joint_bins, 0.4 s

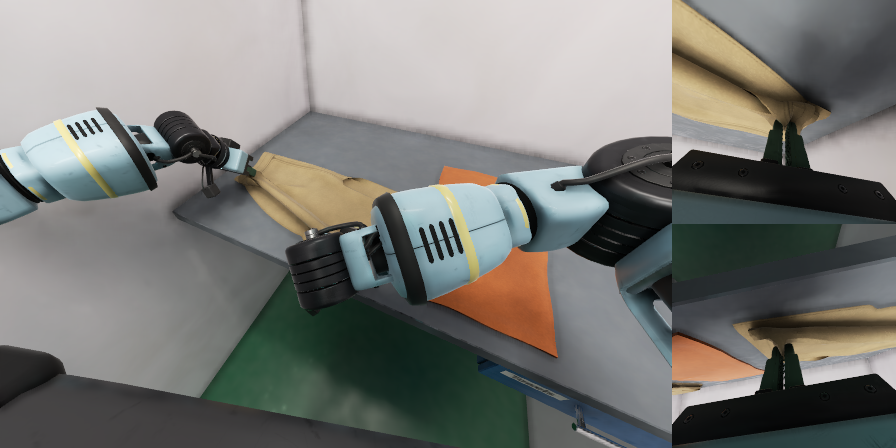R joints 127 4 -104 113 52 -102 124, 487 8 863, 69 -18 -70, 25 97 0, 4. L joints 121 53 -94 88 -110 50 -148, 699 322 870, 62 -12 -77, 20 98 0, 6. Torso joints 334. Base. Head 8 48. Camera 216 11 1232, 66 9 -74, 14 -99 0

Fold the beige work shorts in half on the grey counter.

130 128 128 128 130 128 129 0 129 129 128 129 128 129 128 15 126 128 128 128 128 128
